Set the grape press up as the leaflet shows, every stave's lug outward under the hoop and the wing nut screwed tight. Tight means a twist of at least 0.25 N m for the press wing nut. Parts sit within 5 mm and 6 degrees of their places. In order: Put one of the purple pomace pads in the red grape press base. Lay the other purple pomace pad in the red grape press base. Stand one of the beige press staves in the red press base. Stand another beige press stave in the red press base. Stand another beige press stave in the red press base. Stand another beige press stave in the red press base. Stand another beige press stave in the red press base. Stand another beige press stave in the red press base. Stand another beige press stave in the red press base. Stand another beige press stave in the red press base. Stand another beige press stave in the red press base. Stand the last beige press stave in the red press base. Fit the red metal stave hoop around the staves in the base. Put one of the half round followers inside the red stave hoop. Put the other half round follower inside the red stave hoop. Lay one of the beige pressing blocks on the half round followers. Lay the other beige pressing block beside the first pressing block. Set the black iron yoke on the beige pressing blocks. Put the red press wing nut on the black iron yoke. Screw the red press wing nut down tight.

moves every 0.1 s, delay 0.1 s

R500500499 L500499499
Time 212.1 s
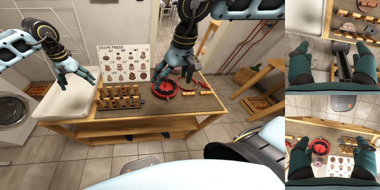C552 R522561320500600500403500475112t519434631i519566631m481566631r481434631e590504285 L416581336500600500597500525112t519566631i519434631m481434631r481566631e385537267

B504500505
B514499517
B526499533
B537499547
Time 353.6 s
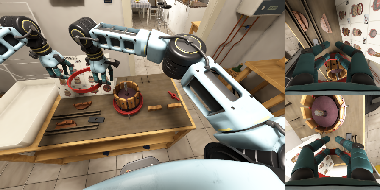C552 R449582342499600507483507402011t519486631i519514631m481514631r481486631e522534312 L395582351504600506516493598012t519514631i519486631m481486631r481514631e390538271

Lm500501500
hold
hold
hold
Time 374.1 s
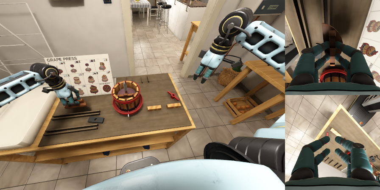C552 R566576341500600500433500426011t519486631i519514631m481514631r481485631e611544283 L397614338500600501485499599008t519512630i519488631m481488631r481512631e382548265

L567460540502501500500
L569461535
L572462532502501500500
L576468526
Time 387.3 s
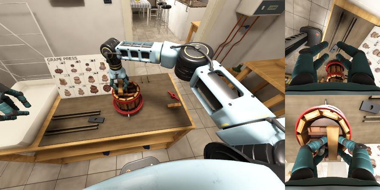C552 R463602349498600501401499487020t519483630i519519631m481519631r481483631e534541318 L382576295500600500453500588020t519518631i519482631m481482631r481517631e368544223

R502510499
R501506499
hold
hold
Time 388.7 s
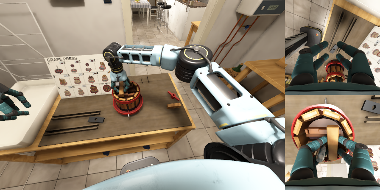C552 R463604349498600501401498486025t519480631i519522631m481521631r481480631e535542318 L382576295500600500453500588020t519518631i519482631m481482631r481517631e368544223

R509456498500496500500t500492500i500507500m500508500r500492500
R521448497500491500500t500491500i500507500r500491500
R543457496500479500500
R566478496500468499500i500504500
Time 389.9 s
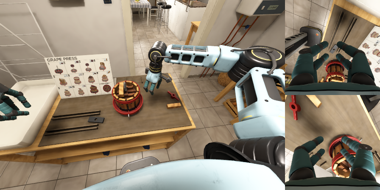C552 R516607347499600500451499413043t519471631i519530631m481529631r481471631e587544310 L382576295500600500453500588020t519518631i519482631m481482631r481517631e368544223

R578546493500461499500
R575546494500462499500
R565545495500467499500
R551544495500474499500
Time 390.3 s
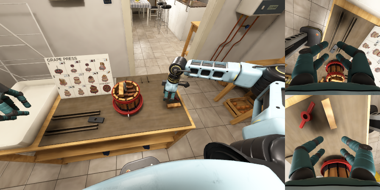C552 R540622345499600500493500400043t519471631i519530631m481529631r481471631e601550298 L381576295500600500453500588020t519518631i519482631m481482631r481517631e368544223

R533536496501483499500
R519527498501491499500
R508515499501496499500
R503507499
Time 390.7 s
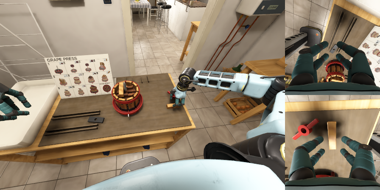C552 R551634344500600500513500401043t519471631i519530631m481530631r481471631e604553295 L381576295500600500453500588020t519518631i519482631m481482631r481517631e368544223

hold
hold
hold
hold
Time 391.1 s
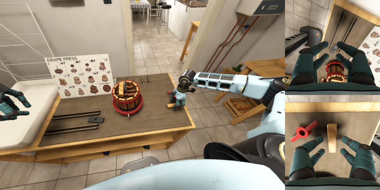C552 R552635344500600500513500401043t519471631i519530631m481530631r481471631e604553295 L381576295500600500453500588020t519518631i519482631m481482631r481517631e368544223

hold
hold
R499500499
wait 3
R500511500i500499500m500499500r500501500e496500505
R499521500t500504500i500493499m500493499r500507499
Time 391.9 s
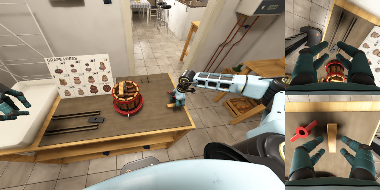C552 R552635344500600500513500401043t519471631i519530631m481530631r481471631e604553296 L381576295500600500453500588020t519518631i519482631m481482631r481517631e368544223

R499526500t500500501i500499500m500499500r500501500
R500523500t500505500i500492499m500492499r500508499
R500514499i500497501m500497501r500503501
Rt500505500i500496501m500496501r500504501
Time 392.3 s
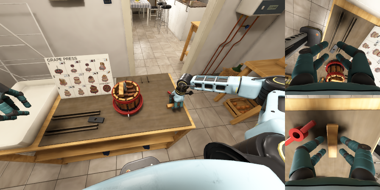C552 R551643345500600500513500401035t519473631i519525630m481525630r481475630e602555298 L381576295500600500453500588020t519518631i519482631m481482631r481517631e368544223

Rt500505500i500497501m500496501r500503501
Rt500504500i500496500m500495500r500505500
Rt500505500i500495500m500494500r500505500
Rt500505500i500495500m500494500r500505500
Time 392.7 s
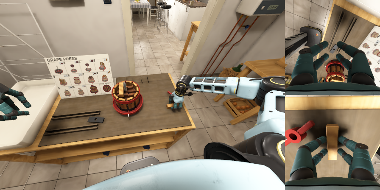C552 R551644344500600500513500401025t519480631i519520631m481520631r481480631e602555298 L381576295500600500453500588020t519518631i519482631m481482631r481517631e368544223

Rt499500500i500495500m500499500r500500499
Rt500505498i500491497m500490497r500509497
Rt500511496i500483493m500481492r500518493
R500498500t500517493i500476489m500474488r500526489
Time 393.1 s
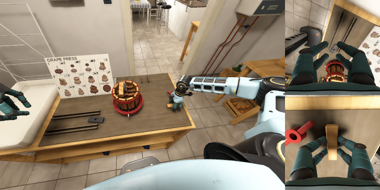C552 R551644344500600500513500401021t519481631i519518631m481518631r481481631e602555298 L381576295500600500453500588020t519518631i519482631m481482631r481517631e368544223

R500489500t500516494m500476489
R497477500500498500500i500478490
R487463500500492501500m500476489
R473453501500484501500
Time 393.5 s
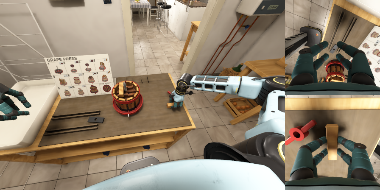C552 R549636345500600500518500402020t519481630i519518631m481518631r481482631e602553297 L381576295500600500453500588020t519518631i519482631m481482631r481517631e368544223

R456450503500474500500
R443451505500465500500e471485530
R434453506500460500500e461483535 Le501498501
R431455505500458500500
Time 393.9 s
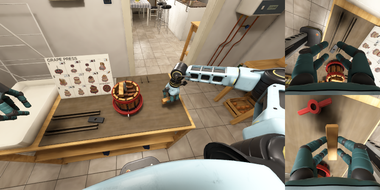C552 R533622346500600500549500413020t519481630i519518631m481518631r481482631e595549305 L381576295500600500453500588020t519518631i519482631m481482631r481517631e368544223

R431455505500458500500
R431454505500458500500
R431454505500458500500
R430455505500458501500
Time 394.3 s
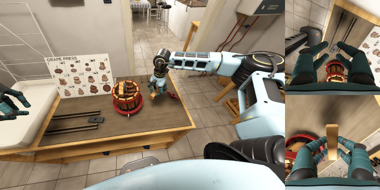C552 R511607349501600500584499445020t519481630i519518631m481518631r481482631e579543315 L382575295500600500453500588020t519518631i519482631m481482631r481517631e368543223

R429459505500457501500
R429464505500457501500
R435477504501460501500
R445490503501466501500
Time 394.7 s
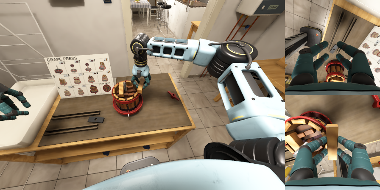C552 R487595351501600499600499491020t519481630i519518631m481518631r481482631e557539320 L382575295500600500453500588020t519518631i519482631m481482631r481517631e368543223

R463502502501477501500
R480509501501486501500
R493509500
R499506500
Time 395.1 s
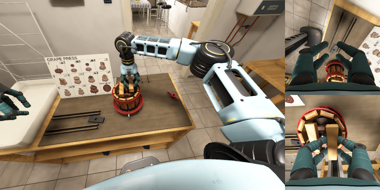C552 R477596351500600500599500512020t519481630i519518631m481518631r481482631e548541320 L382575295500600500453500588020t519518631i519482631m481482631r481517631e368543223

hold
hold
hold
R501500499
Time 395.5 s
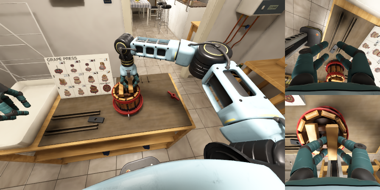C552 R477597351500600500599500513020t519481630i519518631m481518631r481482631e547541320 L382575295500600500453500588020t519518631i519482631m481482631r481517631e368543223

hold
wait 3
R503499499
hold
hold
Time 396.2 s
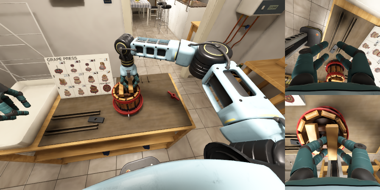C552 R477597351500600500599500513020t519481630i519518631m481518631r481482631e548541320 L382575295500600500453500588020t519518631i519482631m481482631r481517631e368543223

hold
hold
R498507498
R495514498499500500500
R495518498
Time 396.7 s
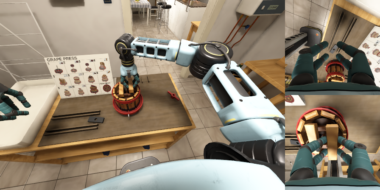C552 R476599351500600500599500513020t519481630i519518631m481518631r481482631e547542320 L382575295500600500453500588020t519518631i519482631m481482631r481517631e368543223

R497517498
R500514498
R501510498
R502506499
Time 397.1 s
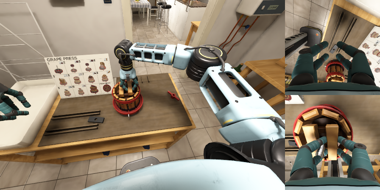C552 R476604351500600499599500513020t519481630i519518631m481518631r481482631e546544320 L382575295500600500453500588020t519518631i519482631m481482631r481517631e368543223

hold
hold
Rt500511496i500483492m500481492r500519492 L508509502500502499500t500505500i500495500m500494500r500506500
R501499500t500504499i500494498m500494498r500506498 L516519505499504497500t500517500i500483500m500482500r500518500
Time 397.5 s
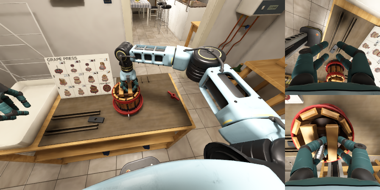C552 R476605351500600499599500513020t519481630i519518631m481518631r481482631e546545321 L382575295500600500453500588020t519518631i519482631m481482631r481518631e368543223

Rt500499500i500501500m500501500r500499500 L527534510499506494500m500483500r500517500
R501496499t500497500i500503500m500503500r500497500 L536546514499508492500
R502486499t500497500i500503500m500503500r500497500e499489499 L544555517499509491500
R503472499500501500500e499485499 L549561518498511490500
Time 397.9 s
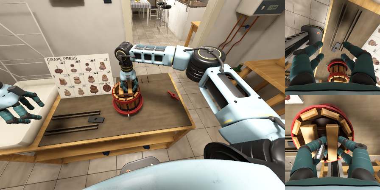C552 R475604351500600499599500513025t519479631i519520631m481520631r481479631e546544320 L390587298506600498460504592052t519534631i519467631m481466631r481534631e368545227

R509455498500502500500i500502500m500502500r500498500e505478498 L551564519498511489500
R519445497500503500500i500502500m500502500 L552566519498512488500
R542451495500506500500t500499500 L552567519498512488500
R565465493500510500500 L551565518498511489500
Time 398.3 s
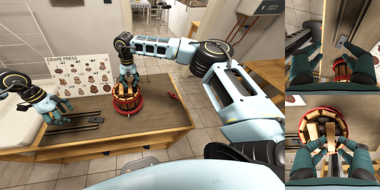C552 R481588350500600500600500509029t519478631i519523631m481523631r481477631e552536320 L409611306519598492475513596054t519535631i519465631m481465631r481535631e370548239

R582479490500513500500 L545561516498509491500
R589486489499514500500 L536554513499507493500
R591489489499515499500 L524541508499505495500e512516525
R590489488499515499500 L514529503e508508516
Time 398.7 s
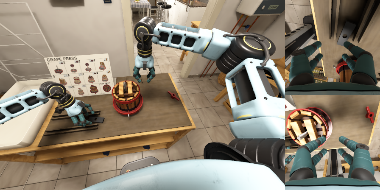C552 R507582348499600501600501494030t519477631i519523631m481523631r481477631e577535314 L421630310527595487485518597054t519535631i519465631m481465631r481535631e374555251

R590490488499515499500 L506516501e505505509
R590490488499514499500
R590490489499514499500
R589490489499514499500
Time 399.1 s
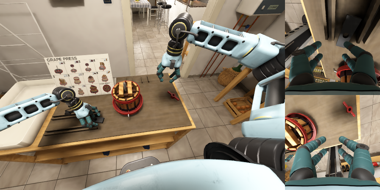C552 R536579345499600501598502478030t519477631i519523631m481523631r481477631e599538300 L422634311528595487487518598054t519535631i519465631m481465631r481535631e375557253

R581491490499514499500
R571493491499512498500 L500500499
R553495493499509498500
R536496495499506499500
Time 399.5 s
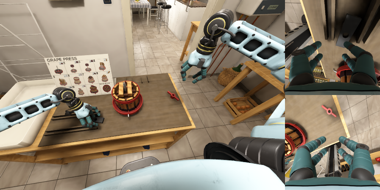C552 R558577342499600501594501466030t519477631i519523631m481523631r481477631e610543286 L422634311528595487487517598054t519535631i519465631m481465631r481535631e375557253

R520498496
hold
hold
hold
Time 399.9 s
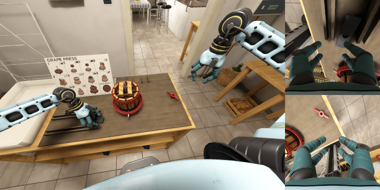C552 R566576341499600500593501462030t519477631i519523631m481523631r481477631e611544284 L422634311528595487487518598054t519535631i519465631m481465631r481535631e375557253

R500499499
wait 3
R498499499 L499500499
hold
hold
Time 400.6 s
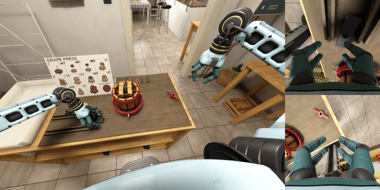C552 R565576341499600500593500462030t519477631i519523631m481523631r481477631e611544284 L422634311528595487487517598054t519535631i519465631m481465631r481535631e375557253

hold
hold
L499509497
L499518496
L499522496
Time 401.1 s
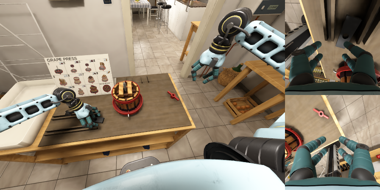C552 R565576341499600500593500462030t519477631i519523631m481523631r481477631e611544284 L422637311528595487487518598054t519535631i519465631m481465631r481535631e375558253

L499519497
L501514498
L503510498
L508506498
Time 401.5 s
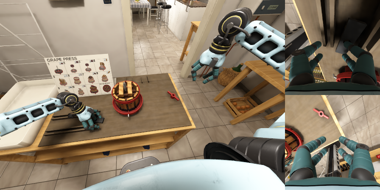C552 R565576341499600500593500462030t519477631i519523631m481523631r481477631e611544284 L422642310528595487487518598054t519535631i519465631m481465631r481535631e376560254

L511502498
L515500498
L517500497
L518500497
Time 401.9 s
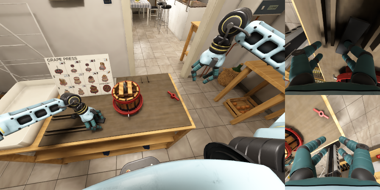C552 R565576341500600500593500462030t519477631i519523631m481523631r481477631e611544284 L427643310528595487486517598054t519535631i519465631m481465631r481535631e377560255

L518500497
L517500498
L517500498
L517500498t499499500
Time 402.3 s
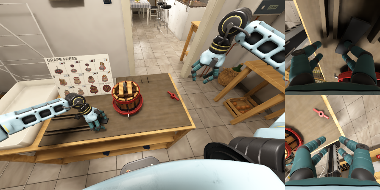C552 R565576341499600500593500462030t519477631i519523631m481523631r481477631e611544284 L432643310528595487486517598054t519535631i519465631m481465631r481535631e378561257

L517500498
L515500498
L512499498
L508499498
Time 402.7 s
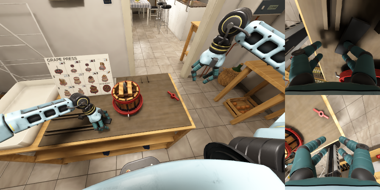C552 R565576341499600500593500462030t519477631i519523631m481523631r481477631e611544284 L436643309528595487486517598054t518535631i519465631m481465631r481535631e379561259

hold
hold
hold
L500494498
L500488498
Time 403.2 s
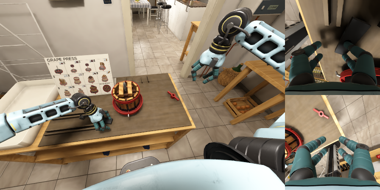C552 R565576341499600500593500462030t519477631i519523631m481523631r481477631e611544284 L437643309528595487486517598054t518535631i519465631m481465631r481535631e379561260

L499480499501501501500
L498476502502503502500e498486501
L494475508505508509500
L489479514509513516500t501500500
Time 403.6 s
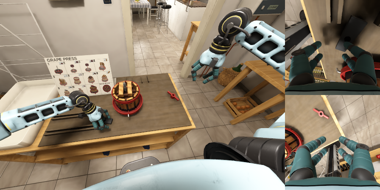C552 R565576341499600500593500462030t519477631i519523631m481523631r481477631e611544284 L437636310525596488489515598053t518535631i519465631m481465631r481535631e378557260

L487493517511516519500
L488507517511515519500
L491515512509512514500
L494514507
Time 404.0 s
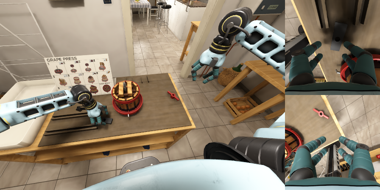C552 R565576341499600500593500462030t519477631i519523631m481523631r481477631e611544284 L433635315505600496502504600053t519535631i519465631m481465631r481535631e381555264

L497510502503503504500
L498505500
hold
hold
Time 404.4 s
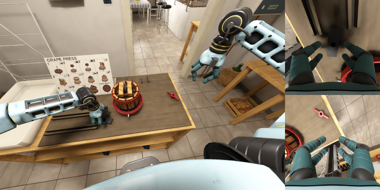C552 R565576341499600500593500462030t519477631i519523631m481523631r481477631e611544284 L431638316500600500507500600053t519535631i519465631m481465631r481535631e382555265

hold
L499511500500505500500t500497500i500504500m500504500r500496500
L498522501501509500500t500492499i500512498m500512498r500488498
L498527501t500496499i500506499m500506499r500494499
L498524500500505500500t500490498i500515497m500515497r500486497
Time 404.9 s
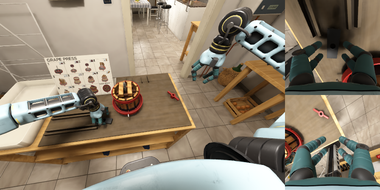C552 R565576341499600500593500462030t519477631i519523631m481523631r481477631e611544284 L431642317500600500512500599043t519530631i519471631m481471631r481529631e383558266

L500515499t500496501i500504501m500504501r500497501
Li500503501m500503501r500497501
L500503499501500500500t500501501
Lt500488496i500520493m500520493r500480493
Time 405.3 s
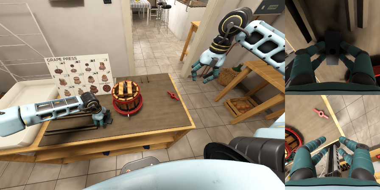C552 R565576341499600500593500462030t519477631i519523631m481523631r481477631e611544284 L431647317500600499515501599035t519526631i519475631m481475631r481525631e384560267

Lt500476490i500536482m500536482r500464483
L500498500t500471486i500543473m500543474r500457474
L501487500t500473487i500542475m500542475r500458475
L503473500
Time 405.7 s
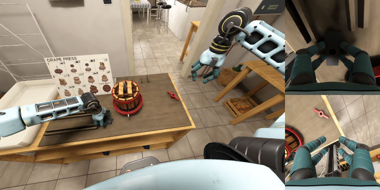C552 R565576341499600500593500462030t519477631i519523631m481523631r481477631e611544284 L431647317500600500515500599029t519523630i519477630m481477630r481523630e384559267

L511455499500498500500
L521440499500497500500t499474488
L531430500500496500500e506470511
L538424503500495500500
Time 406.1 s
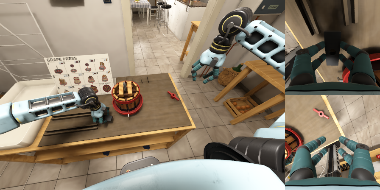C552 R565576341499600500593500462030t519477631i519523631m481523631r481477631e611544284 L437630317500600501512499599029t518522629i519477630m481477630r481523630e383553267

L543423506500494500500
L546424510499493500500
L552430517499492500500
L557437524499491499500
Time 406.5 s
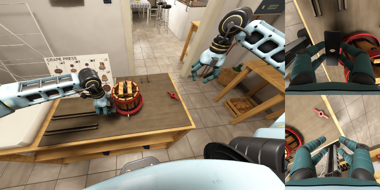C552 R565576341499600500593500462030t519477631i519523631m481523631r481477631e611543284 L449608320500600501506499600029t518522629i519477630m481477630r481523630e391542274

L559443533500490499500
L556449539500490499500
L549459542501491500500
L540471540501492500500
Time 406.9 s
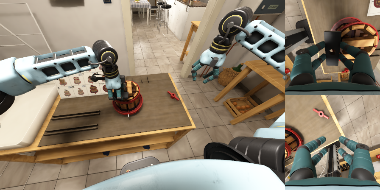C552 R565576341500600500593500462030t519477631i519523631m481523631r481477631e611543284 L468590332500600499494501600029t518522629i519477630m481477630r481523630e410536285

L526488530501494500500
L514500518
L505506508
hold
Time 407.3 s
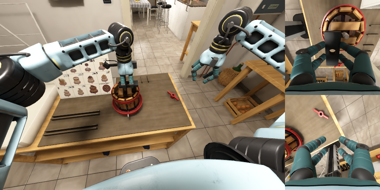C552 R565576341499600500593500462030t519477631i519523631m481523631r481477631e610543284 L477587341499600499488501599029t518522629i519477630m481477630r481523630e421535288

hold
L499500499
hold
hold
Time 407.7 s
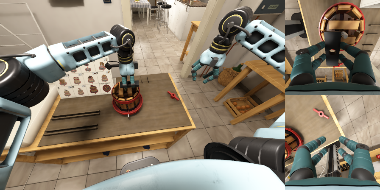C552 R565576341499600500593500462030t519477631i519523631m481523631r481477631e611543284 L477587342500600500488500599029t518522629i519477630m481477630r481522630e422536289

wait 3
L499498498
hold
L499498498
hold
R499499498
hold
hold
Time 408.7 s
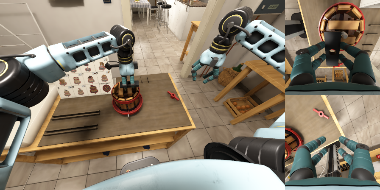C552 R565576341499600500593500462030t519477631i519523631m481523631r481477631e611543284 L477587342500600500488500599029t518522629i519477630m481477630r481522630e422536289

L492499503
L485500509
L478501514
L476502516t501474489i499542475m499542475r499459475
L479501514
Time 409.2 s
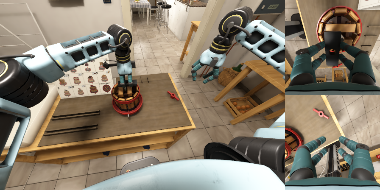C552 R565576341499600500593500462030t519477631i519523631m481523631r481477631e611543284 L472588345500600500488500599029t518522629i519477630m481477630r481523630e421537289

L484501511500500500500
L490503506
L495506502
L498509499
